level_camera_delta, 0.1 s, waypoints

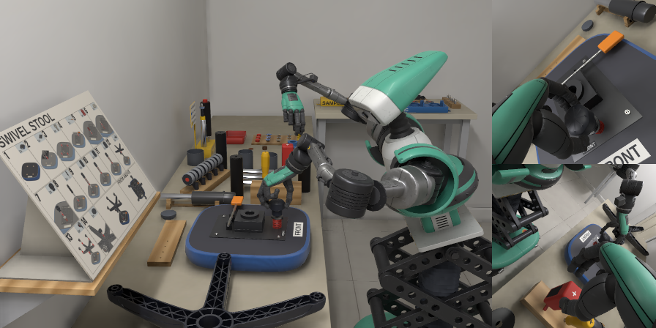R 178 498 1851, 1 100 2, 16 2 -99, 41, tips 15 19 125, 24 74 125, 6 75 126, -10 40 66, -22 39 60. L 82 632 1477, 1 100 0, 97 -1 -22, 43, tips 15 -16 124, 24 -75 126, 6 -73 126, -10 -41 66, -22 -39 59. Base. Camera 777, -1 32 95, 100 2 0

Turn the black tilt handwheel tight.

R500500501500500500499t500500500i500500500r500501500l500500500 L499498499501599502483t501486498i499510498m500508498r500500495l502500496 B499500500
